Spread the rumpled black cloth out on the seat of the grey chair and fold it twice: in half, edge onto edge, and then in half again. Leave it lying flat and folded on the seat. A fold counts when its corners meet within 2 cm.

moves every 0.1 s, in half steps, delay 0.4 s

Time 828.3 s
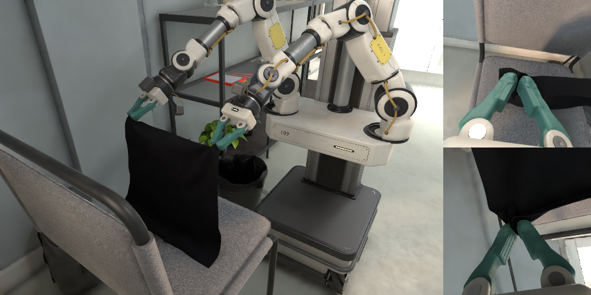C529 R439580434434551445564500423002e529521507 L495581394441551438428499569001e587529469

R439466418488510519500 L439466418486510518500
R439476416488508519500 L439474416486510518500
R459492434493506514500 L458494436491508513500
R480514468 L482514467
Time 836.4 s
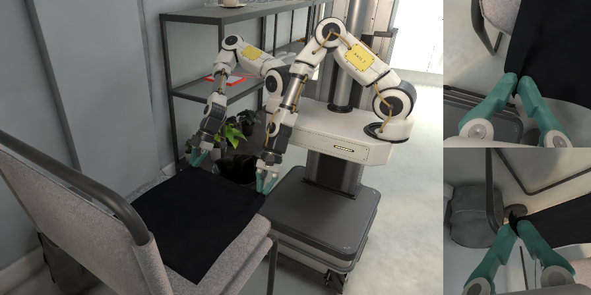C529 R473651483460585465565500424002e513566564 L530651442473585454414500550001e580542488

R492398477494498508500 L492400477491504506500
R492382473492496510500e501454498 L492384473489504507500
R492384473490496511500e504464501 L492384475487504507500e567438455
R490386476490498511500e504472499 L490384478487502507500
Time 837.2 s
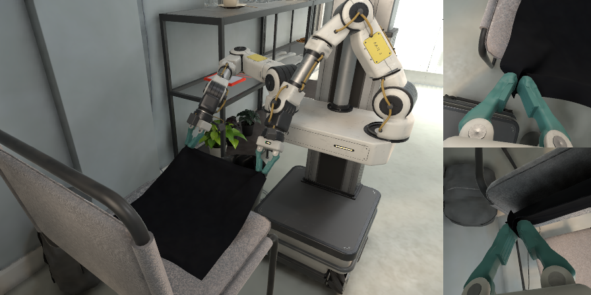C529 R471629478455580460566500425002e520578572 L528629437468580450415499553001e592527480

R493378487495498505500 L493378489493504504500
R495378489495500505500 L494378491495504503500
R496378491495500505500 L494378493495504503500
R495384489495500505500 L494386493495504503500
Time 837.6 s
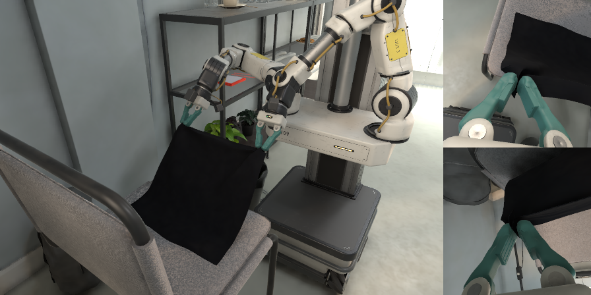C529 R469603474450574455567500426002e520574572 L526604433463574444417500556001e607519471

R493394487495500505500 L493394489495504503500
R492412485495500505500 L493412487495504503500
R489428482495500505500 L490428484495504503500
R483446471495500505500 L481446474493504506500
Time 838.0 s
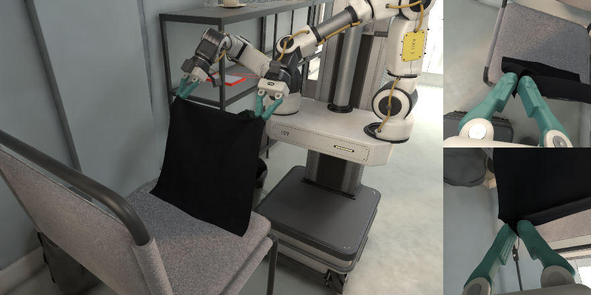C529 R468579473448571453568500426002e518567569 L525580432459571443419500558001e619516461

R476472460495500505500 L473474463495506505500
R468510454495500505500 L468510454495506505500
R465540449495500505500 L466540451495506503500
R462562443495500505500 L462562445495506503500
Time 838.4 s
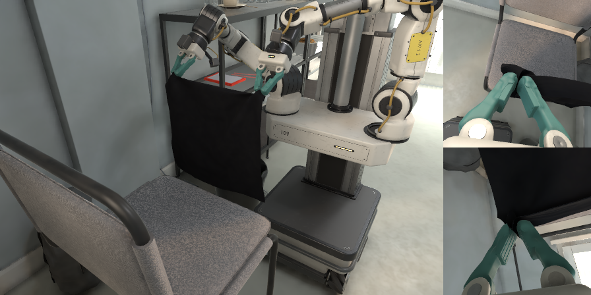C529 R466563470446568451568500426002e515561565 L523563429456569442421500561001e624516458

R459572440497500505500e474492469 L459572442495508505500
R458572438495500505500e473492463 L457572440495508505500e424520535
R458568438495500505500 L456570438497508505500e417528530
R458564438495500505500 L456566438497508505500
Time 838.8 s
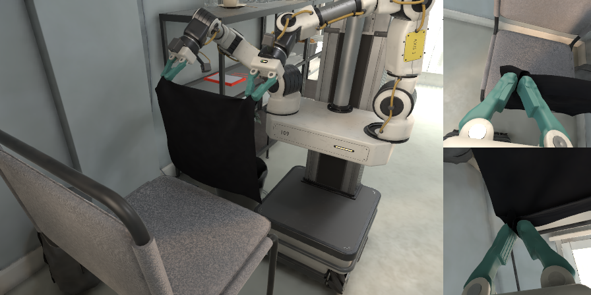C529 R459566461444565449568500426002e510558559 L516566420452565441423501564001e619516461

R458564436495500505500 L458566436495508505500
R457566434495500505500 L455566435496510507500
R455566433495500505500e457534442 L453566433495510505500
R453566431497500505500e458542438 L453568431497508505500
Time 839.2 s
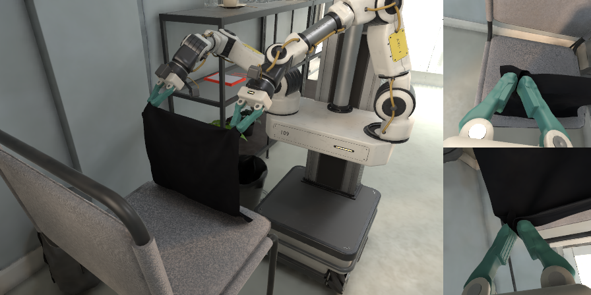C529 R450581448442562447568500426002e504558551 L507581408448563442426500567001e603520467

R453568431497500505500e461548431 L451568432497508505500
R452568429495500505500e466548428 L451568432498510507500
R451568425495500505500e471554421 L450568428495510505500
R449568424495500505500 L447570426495510505500
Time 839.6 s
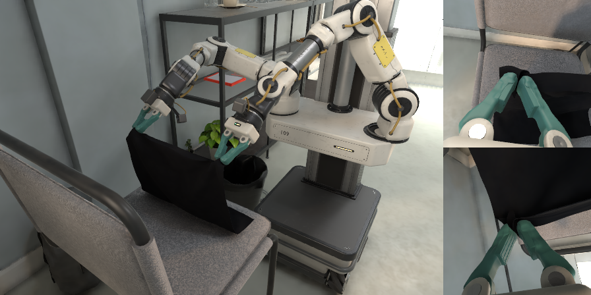C529 R440594435441559446567500426002e495562540 L497594394443559443430501571001e588528464

R455560435497500505500 L455560435497508505500
R477532462497500505500 L477532462
hold
hold
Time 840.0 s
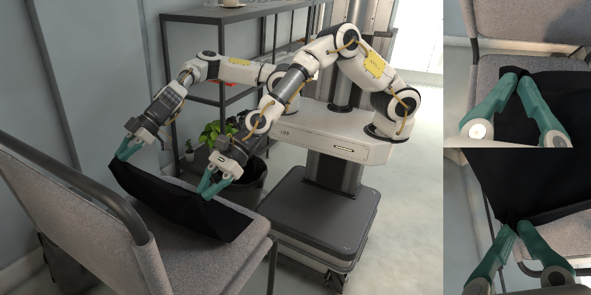C529 R430608420439556444567500426002e488571525 L487608380438556445434501575001e575540453

hold
hold
hold
hold
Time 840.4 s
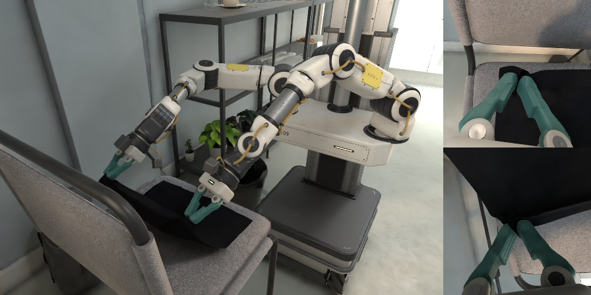C529 R425614414438554444567500426002e486577515 L482614373435554447436500577001e571550443

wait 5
R525500537507496494500 L527502537505494495500
R550504572513494487500e508480568 L550506570511490487500
R563506590515492484500 L562504588515486484500
R559512583516492482500 L559512583516484482500
R553518576518494481500 L555520573519482483500
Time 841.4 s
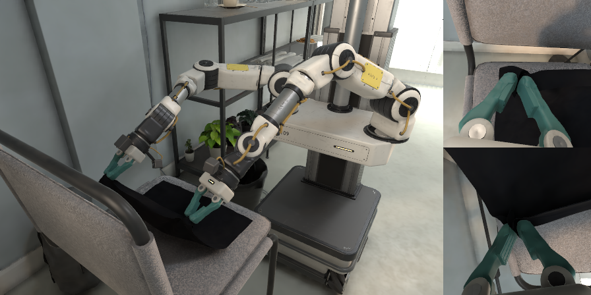C529 R425614413438554443567500426002e486577515 L482615373435555447436500577001e571550443

R550526570518496481500e518484547 L552526570519478483500
R544538563518500481500e516492541 L548538563519476485500
R541548560519502483500e511500530 L543550560521474485500
R538558557519504483500 L540560554521472485500
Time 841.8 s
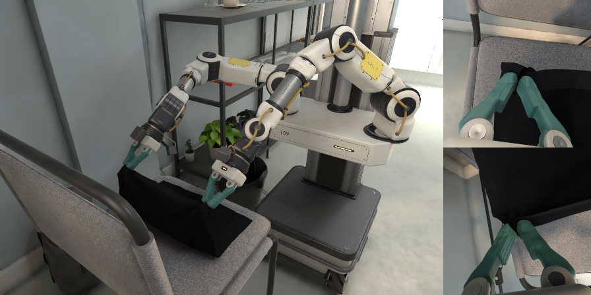C529 R436616428446564446571500429002e489572530 L492616388445565447430500572001e574541455

R535562551518504481500 L538562548521472485500
R532562546520502481500 L534562545521478485500
R530560540520502481500 L528560541523484486500
R527558537522500478500 L525558537525490486500
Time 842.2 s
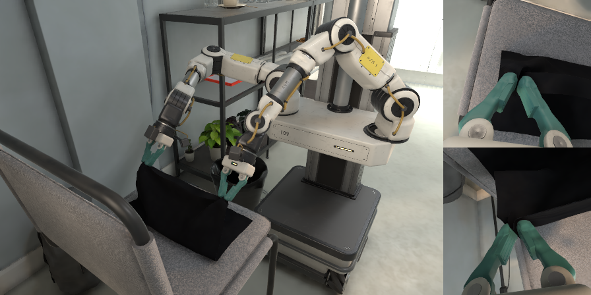C529 R444623442455576454571500430002e492570539 L501624401461576449420499560001e576538461

R524554529520500479500e494516493 L522554532526492488500
R515534519513500487500e494516493 L513532520517496492500
L506512509
L502498501502500500500
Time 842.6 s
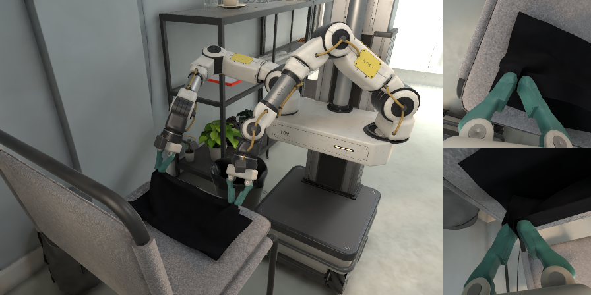C529 R451636451464587465570500429002e493571541 L508636410477587456411500546001e573541461

hold
hold
hold
hold
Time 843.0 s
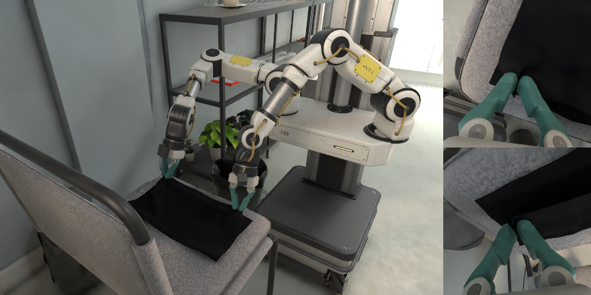C529 R454644455473593474570500428002e492573540 L511644414483593466410500543001e572543456

R484462475492504510500 L486462475489500505500
R463428449484510518500 L467428448480502511500
R451416434481512523500 L457418432474502512500
R448430428481512523500 L454432429472502513500
R445450425481510523500e484508452 L449452424471502515500
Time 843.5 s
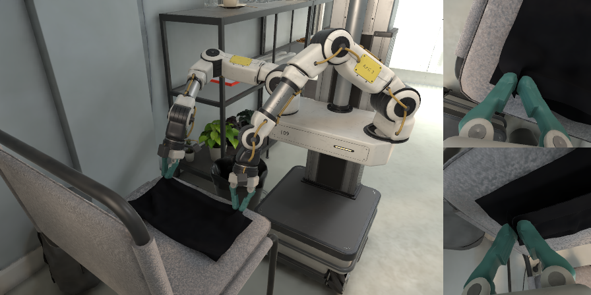C529 R453644455473593474570500428002e492573540 L511644414483593466410500543001e572543456

R441466417479510526500e482518443 L443468417471502515500
R438480412479510526500e481526430 L439480410471502515500
R435484409482508527500e486526423 L436484406473500515500
R439492416481508525500e488536423 L440492412475500514500
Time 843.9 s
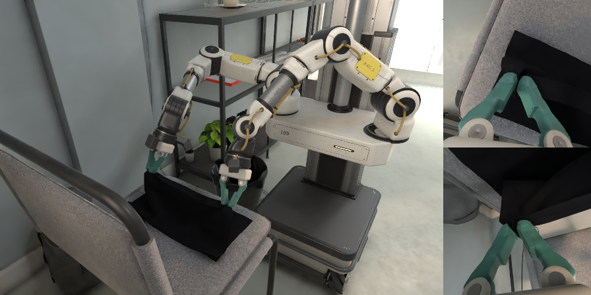C529 R444629441458584465564500423002e491569533 L502629401476584451411500545001e573542457

R445498425483506523500 L446500422477500514500
R456518438488504517500 L455518435480502511500
R465536449491502514500 L465536449485502508500
R488532482497500505500 L489536482495500503500
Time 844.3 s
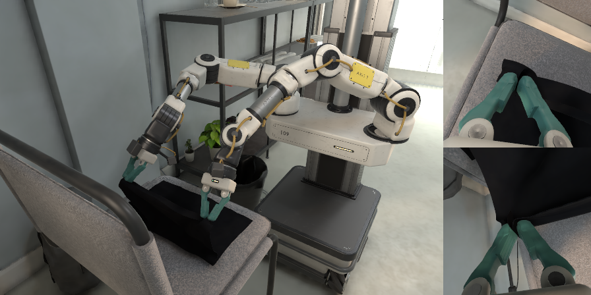C529 R431625423443571458559500419002e487573520 L489625382468571437411500545001e567553454

R512518518503500497500 L514520517504500499500
R540504556509500487500e498486552 L540506556513500493500
R558504581512500483500e499478574 L558504581520500489500e518418541
R565508591516500480500e503478580 L565508591524498488500
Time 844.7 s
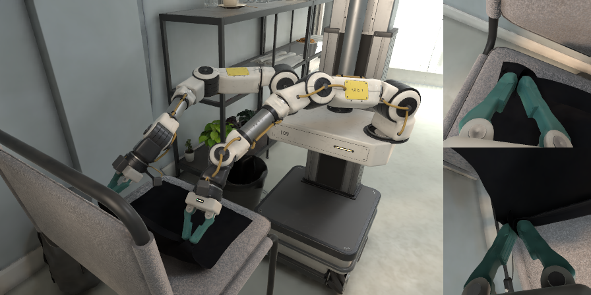C529 R422630411435561455557500418002e487580506 L480630370464561429411500546001e562570447

R565514589515500478500 L565512591526496488500
R564522585517500475500 L564522587525494486500
R561526584517500475500 L561526584525494486500
R558530579519498475500e514490550 L558530579526494488500
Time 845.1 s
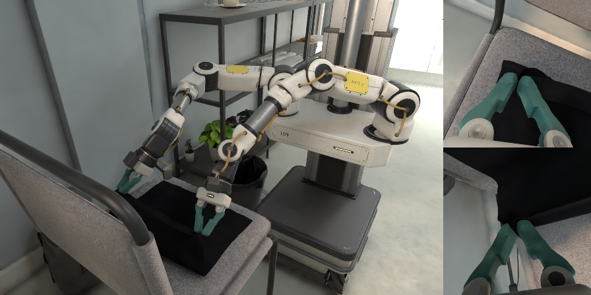C529 R430631423440568458557500418002e486579515 L488632382466568435411500546001e563562453

R555536575519496475500 L555534575528494487500
R549540566517496475500 L547538567526494488500
R543540558515494478500 L541540558524494488500
R538540546514492482500 L534542547520496491500
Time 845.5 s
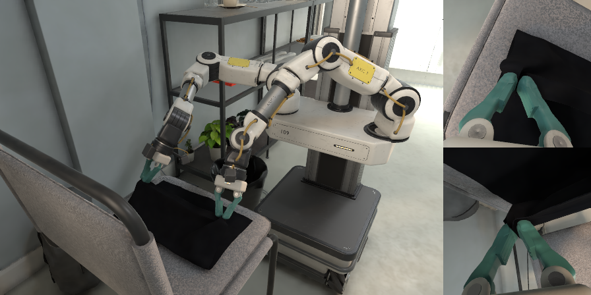C529 R441635438450579465557500418002e488573529 L499635397473579445410500543001e568549459

R531536536511492487500 L528536539517498492500
R520522522506496492500 L516520523
hold
L502500501
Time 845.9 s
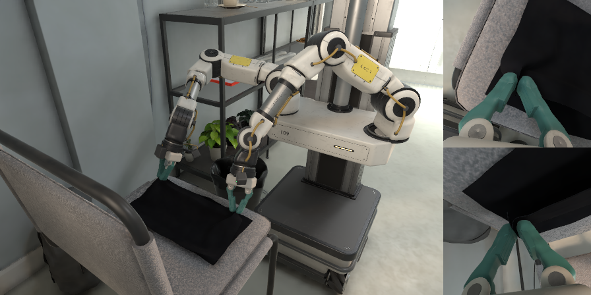C529 R450643451464589473560500420002e491573537 L508643410482589459408500540001e571545458

hold
hold
hold
hold
